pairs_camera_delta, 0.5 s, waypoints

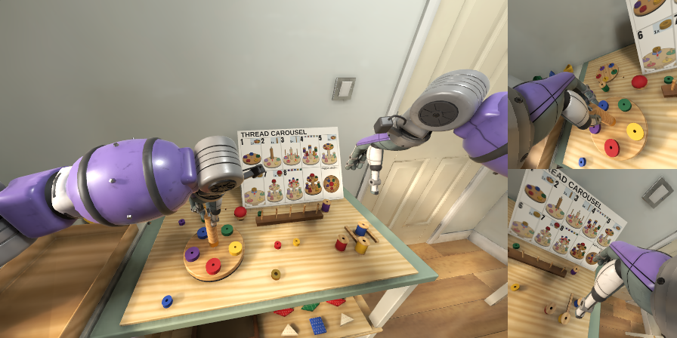R 279 19 441, 0 88 48, 2 -48 88, 96, tips 15 -12 123, 21 106 124, 4 106 125, -13 107 122. L -112 123 431, -2 88 47, 62 38 -69, 19, tips 16 -29 124, 24 -62 125, 6 -63 126, -10 -43 56. Base. Head -8 29. Camera 459, 0 -88 -48

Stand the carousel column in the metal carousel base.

R: position x=+0 y=+0 z=+0 thumb thumb_x=+0 thumb_y=+0 thumb_z=+0 | L: position x=+0 y=+4 z=+2 grip=-15 thumb thumb_x=+0 thumb_y=-22 thumb_z=-7 index index_x=-2 index_y=+10 index_z=-3 middle middle_x=+0 middle_y=+12 middle_z=-5 ring ring_x=+0 ring_y=+1 ring_z=+0 | base forward=+0 left=+0 turn_left=+0.0
